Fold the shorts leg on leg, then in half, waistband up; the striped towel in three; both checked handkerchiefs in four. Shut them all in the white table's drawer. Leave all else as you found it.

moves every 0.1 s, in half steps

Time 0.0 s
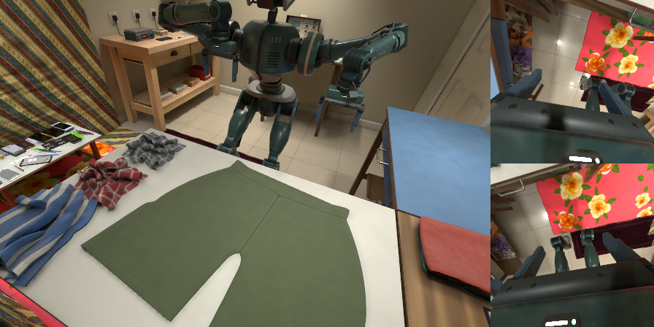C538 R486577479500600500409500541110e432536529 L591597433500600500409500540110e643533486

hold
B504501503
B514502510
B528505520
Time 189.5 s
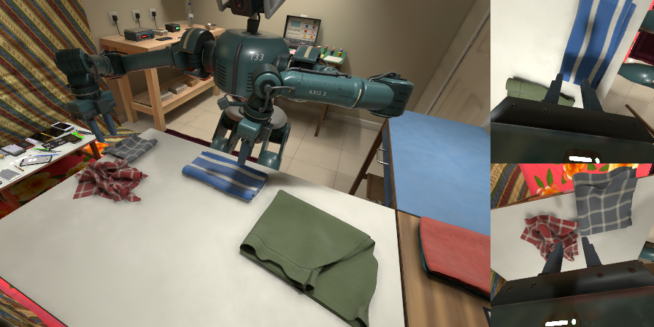C538 R406603404512599494538501593036e387572478 L511597379486599502539504592035e595549385

R503504495502506499500
hold
hold
hold
L496500499
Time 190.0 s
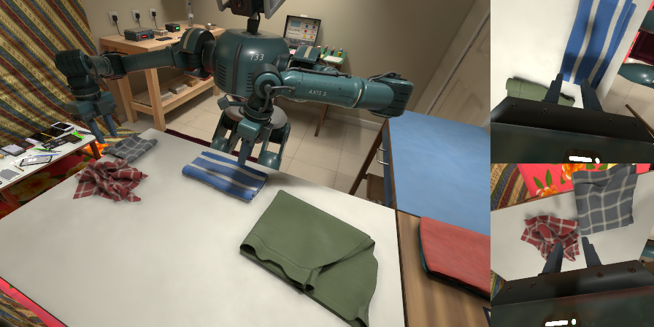C538 R406604404512599494540500592036e387573477 L511597379486599502539504592035e595549385

R500500500499500498500 L487500500
L476500504
R498500501499500496500 L466500505
R496500501499500496500 L453502505
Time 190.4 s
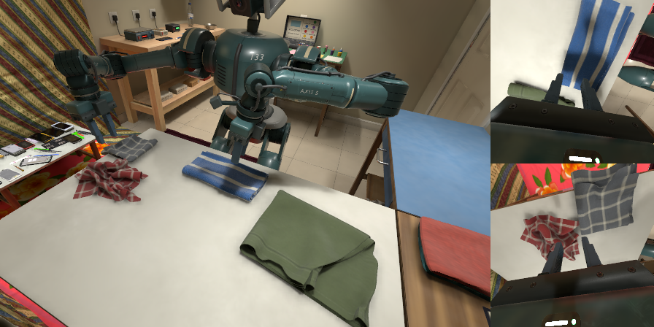C538 R406604404514599494540500592036e387573477 L506597380486599502539504592035e590548383

R496500501498500494500 L441504507501500502500
R496500501498500494500 L429504509
R495500504498500494500 L423504509501500502500
R495500504498500494500 L421506510501500502500e425494490
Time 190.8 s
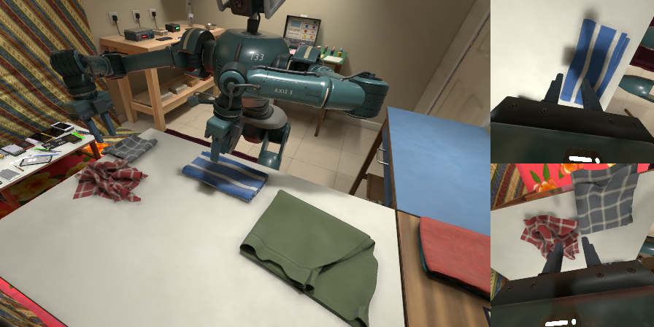C538 R406604404517598493540500592036e386573479 L493598382485599503539503592035e577548380

R496500501496500493500 L422508512501500502497e426494493
R496500501496500493500 L424508511501500502500e429498497
R494500502498500494500 L422510512e428504499
R494500502498500494500 L424512511501500502500e429504503
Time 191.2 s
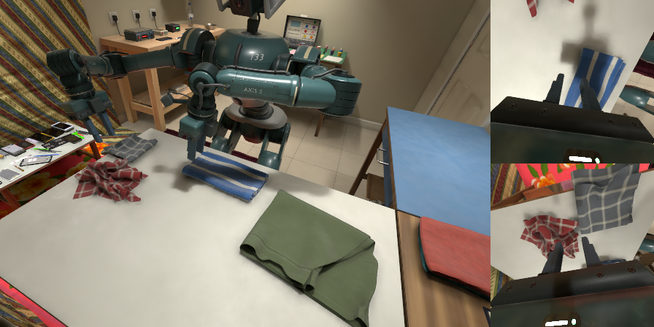C538 R404604405522597490540500592036e386574481 L475600384484599503539503592032e561548379

R496500501497500492500 L424512513
R497500503497500492500 L426512512501500502500
R496500501498500494500 L425514515
R496500501496500495500 L427520514
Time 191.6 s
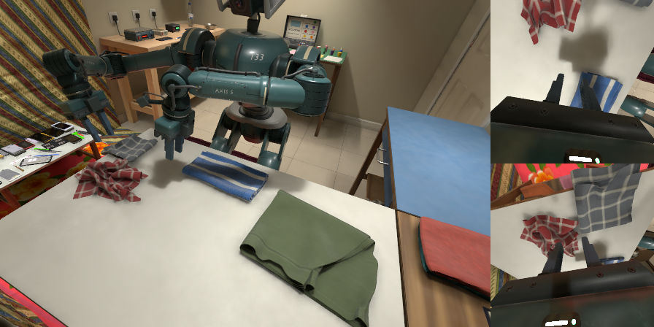C538 R404604405527596488540500592036e386574482 L459603388483599504539503592032e546549381

R494500502496500493500 L429524514501502502500
R494500502497500492500 L429530514
R494500502498500494500 L430532513e433514527
R496500501498500494500 L437534513
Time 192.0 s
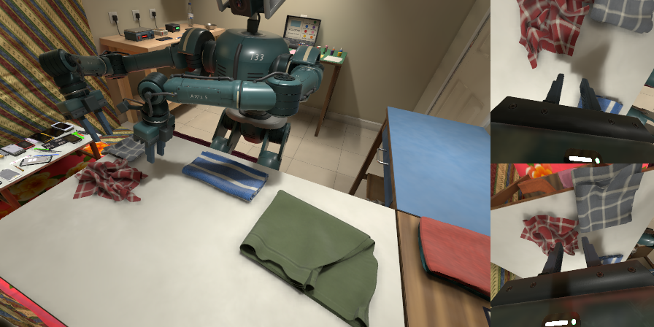C538 R403604405531594486540500592036e385574484 L446609390483598505540502592032e531553386

R497500503498500494500 L445530512498502501500
R498500501499500496500 L455528511
R498500501499500498500 L465522508
R498500501499500498500 L476514504
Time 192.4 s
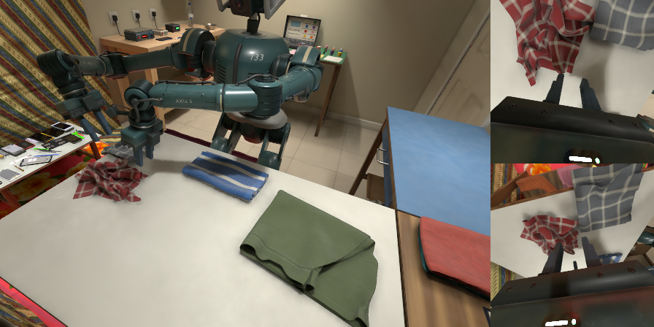C538 R402604406533593485540500592036e385575485 L436615393483598504541503591032e521557391

L486508503
R500500500 L494504502
hold
hold
hold
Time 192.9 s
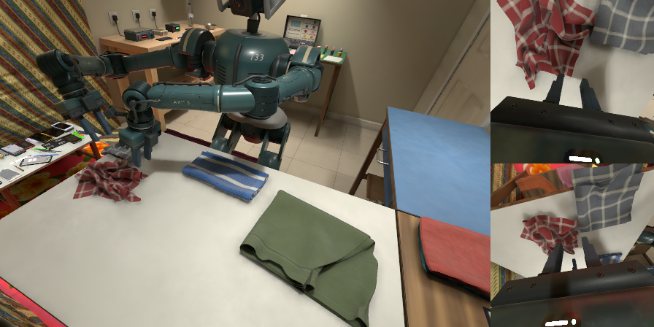C538 R402604406534593485540500592036e385575485 L435616393483598504541503591032e520558392

hold
hold
L501498497
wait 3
L499506503
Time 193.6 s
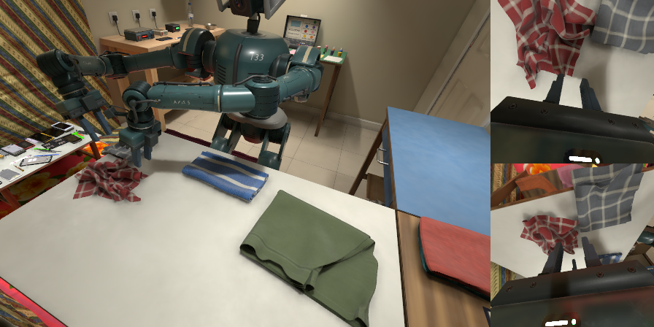C538 R402604406534593485540500592036e385575485 L435616393483598504541503591032e520558392

L498514507502500499500
L498524511
L498532513
L498536513
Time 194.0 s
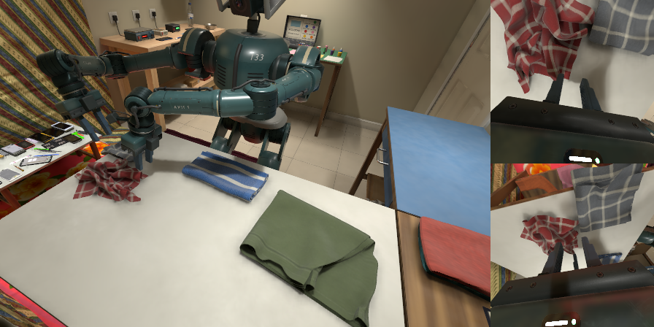C538 R402604406534593485540500592036e385575485 L435620395483598505541502591032e519560392

L497534510
L496528501
L496522495
L495518491e491506505
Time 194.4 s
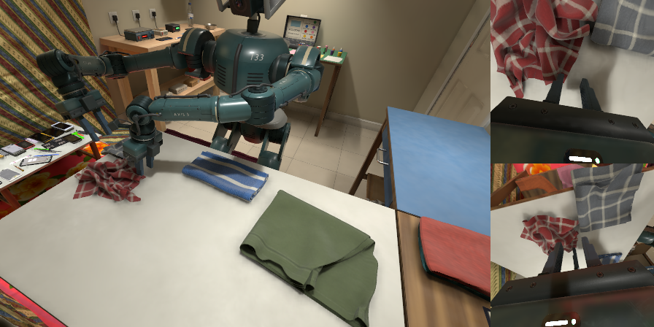C538 R402604406534593485540500592036e385575485 L434626395483598505541502591032e518564393

L496516493e491502505
L497512492
L499510496
L499508498
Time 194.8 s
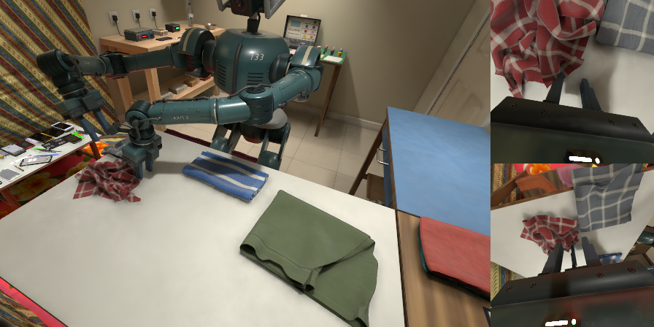C538 R402604406534593485540500592036e385575485 L433629394483598505541502591032e517564394

hold
hold
L501504502501500497500
L501504504503500495500
L503504508504502492500
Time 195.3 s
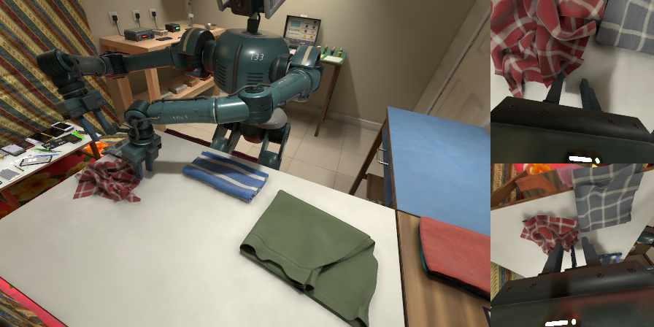C538 R402604406534593485540500592036e385575485 L433629394485599505541501591032e517564394

L506504511504502492500
L507506515
L508506516503500495500
L511506520
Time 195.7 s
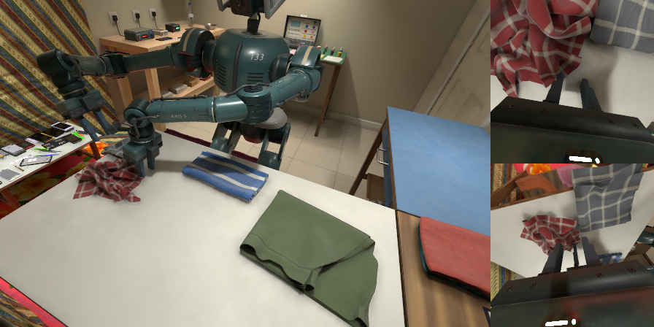C538 R402604406534593485540500592036e385575485 L434628397488599506541499591032e516564395

L511506521
L510506518501500497500
L506504513
L503498508
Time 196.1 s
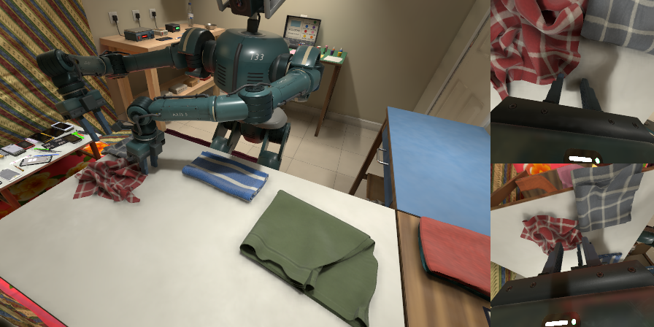C538 R402604406534593485540500592036e385575485 L436628399489599506541499591032e517564394

L501490504
L499484498501500502500
L497484497497500505500
L494488494496498508500
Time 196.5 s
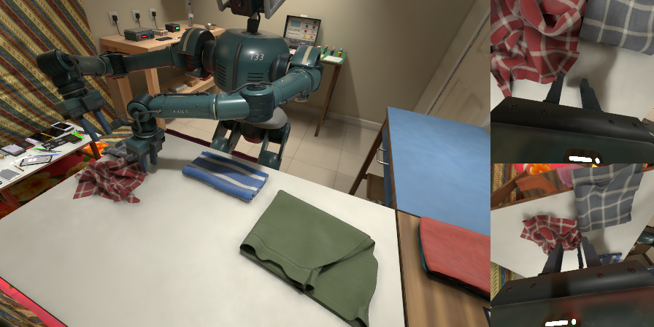C538 R402604406534593485540500592036e385575485 L436626399488599506541500591032e517563394

L491494492
L496496493499500503500
R500500500 L499500498
hold
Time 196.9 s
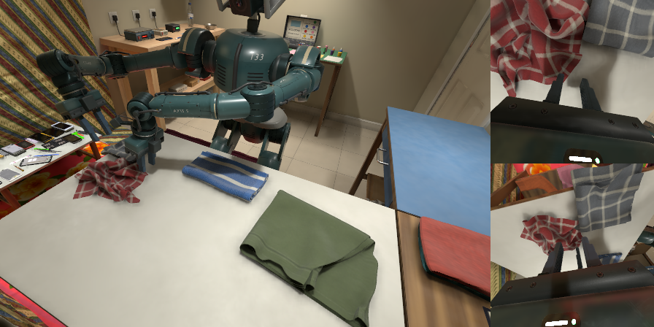C538 R402604406534593485540500592036e385575485 L435625398485599505541502591032e518562393

hold
L500500500
hold
L497500499500502500500
L497500499500508500500
L495500497500516500500
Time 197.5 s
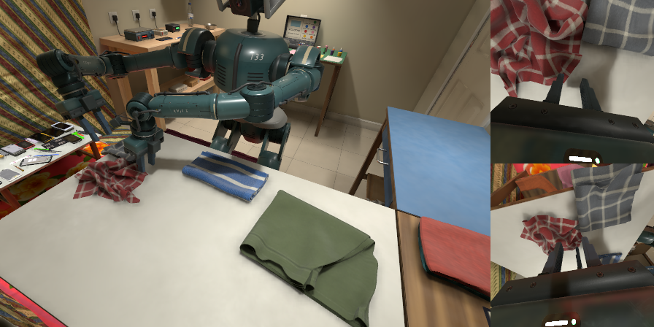C538 R402604406534593485540500592036e385575485 L434625398486599505545502590032e518562393

L494502494499522498500
L492502494499526498500
L492502496497528499500
L496502495497528497500
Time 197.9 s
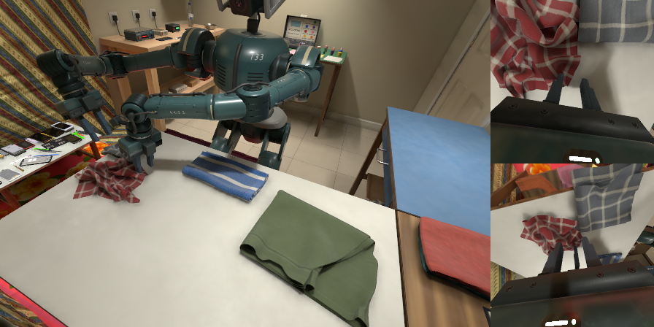C538 R402604406534593485540500592036e385575485 L433625397488599507561502580032e515564395

L497504497497526497500
L497508499499518498500
L500510500
L500512500e496502501
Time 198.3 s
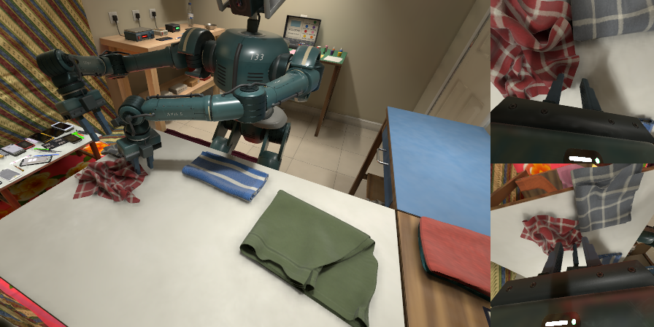C538 R402604406534593485540500592036e385575485 L433627397490599507569501573032e513565397

L500514500e498500501
L500510500
L500506500
hold
L500506500
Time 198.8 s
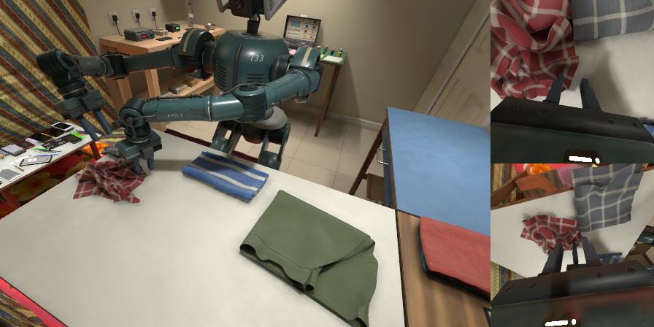C538 R402604406534593485540500592036e385575485 L433628397490599507569502573032e513565397

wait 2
L499506498500500500496
L497506499
L497506499502500499496
L497506499
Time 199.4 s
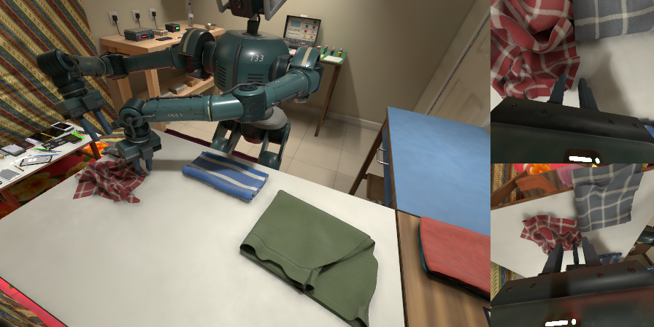C538 R402604406534593485540500592036e385575485 L432628396490599507569502573024e513565398

L499506498500500500497
L499506496
L499506496500500500496
L497506497
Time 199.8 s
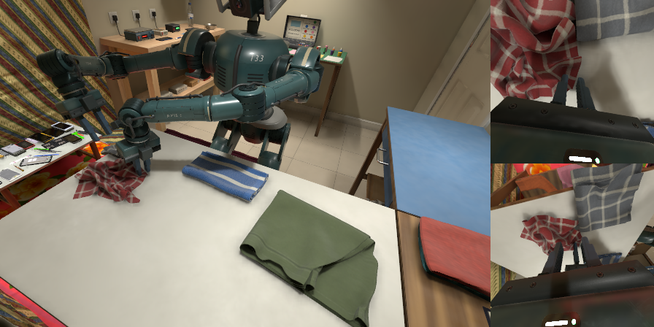C538 R402604406534593485540500592036e385575485 L432628396489599506569503573017e512565398

L497506499502498499496
L497506497500498500500
L497506497500500500497
L496506495498500501500
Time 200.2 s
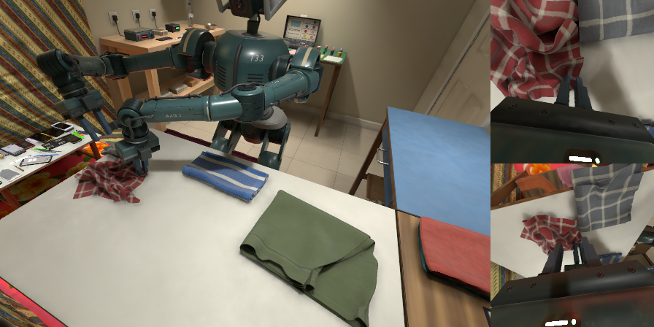C538 R402604406534593485540500592036e385575485 L431628395489599506568503573010e512565398

L497506497500500500497
L499506498
L501506502500500500497
hold
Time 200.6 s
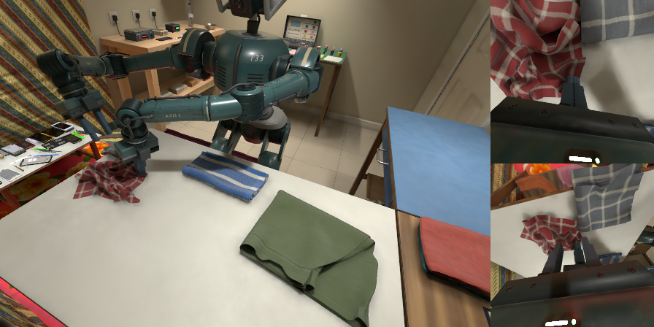C538 R402604406534593485540500592036e385575485 L431628395489599505569504573000e512565399

hold
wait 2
L502500499
L503492501502500499510
L501490502502500499506
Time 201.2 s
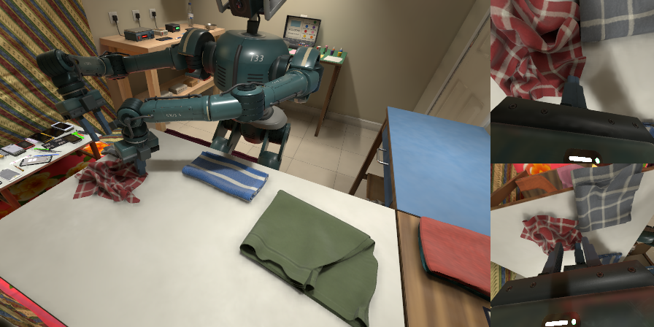C538 R402604406534593485540500592036e385575485 L431628395489599505569504573000e512565398

L501490502500500500510
L503494501497500499500
L503496501497498497516
L503498501
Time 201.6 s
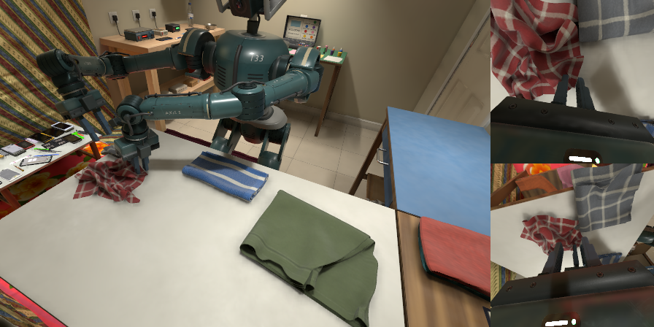C538 R402604406534593485540500592036e385575485 L431626395490599505568504573020e512564398

L503498503497500497510
L504500505497500497500
L504500507497500497500
hold
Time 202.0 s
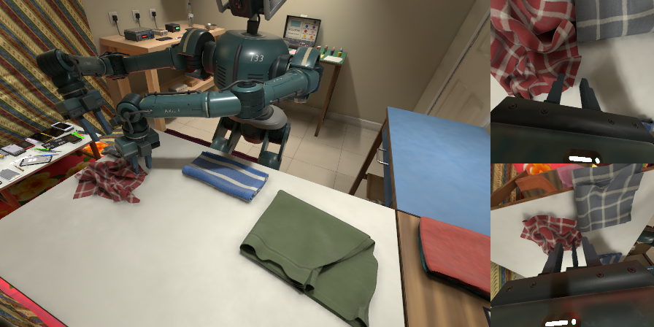C538 R402604406534593485540500592036e385575485 L432626396492600503568504573030e511563399

hold
hold
L500500506501500497500
L503500514
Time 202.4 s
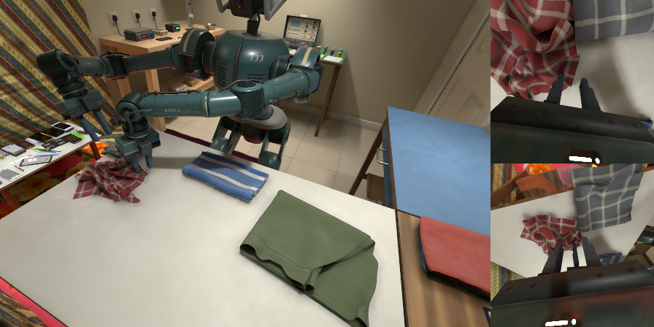C538 R402604406534593485540500592036e385575485 L432626397493600503568503573030e511563399

L506502523501502496500
L508502525503502495500
L505502521503500495500
L503504514503500495500
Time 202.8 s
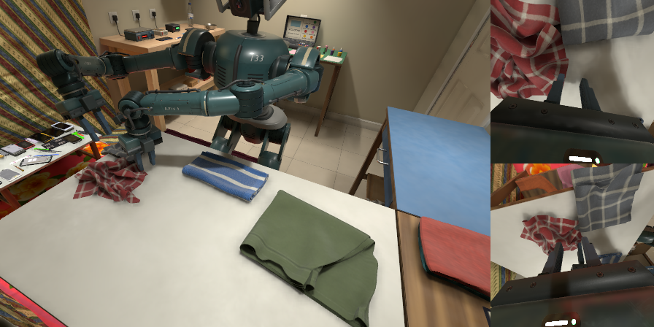C538 R402604406534593485540500592036e385575485 L433626401496600504569500573030e511563399

L502508506
L500512500
L499512498
L500510500
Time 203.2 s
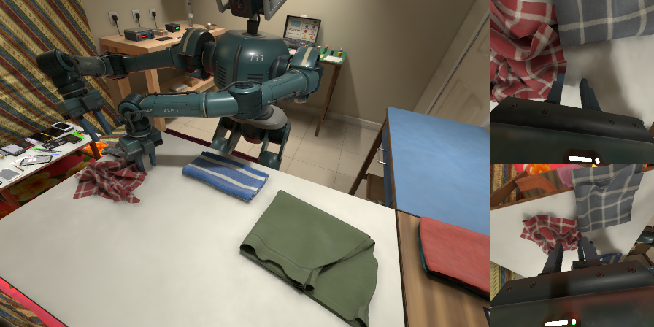C538 R402604406534593485540500592036e385575485 L434629402497600504569499573030e510564400

L500506500
hold
L503504501
L508504504
L515504506502498499500
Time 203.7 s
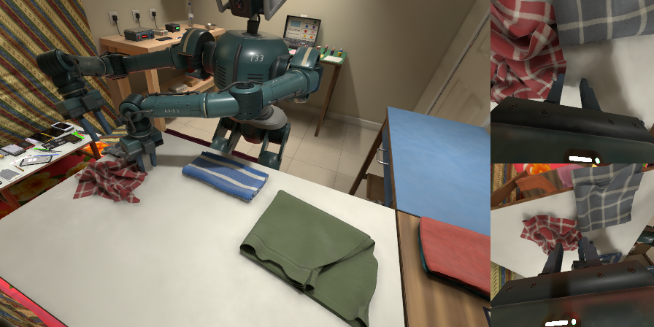C538 R402604406534593485540500592036e385575485 L434629402497600504569499572031e511564399

L519504506502496499500e516494484
L524504509502496499500e521490482
Re501496502 L527504510500496500500
L527504510500496500500
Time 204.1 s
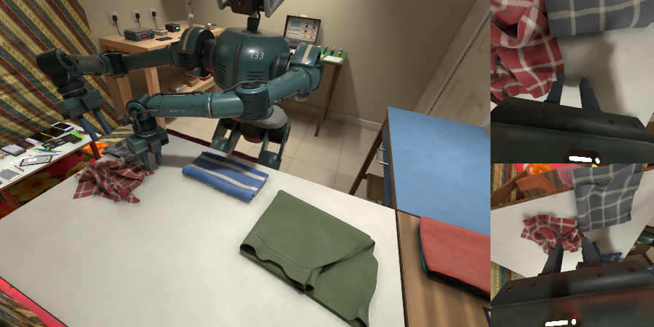C538 R402603406534593485540500592036e385574485 L438629403497600504567499574030e515563396

L527504510501496497500
L529504509501496497500
L527504510501496497500
L526504508502496499500
